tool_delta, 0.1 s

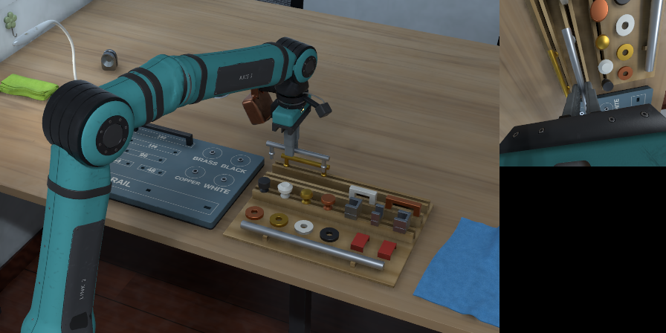R 77 1061 1555, 0 100 0, -44 0 -90, 11. Camera 1935, -1 58 81, 100 2 0

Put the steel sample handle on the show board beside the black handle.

R434499494500500500489
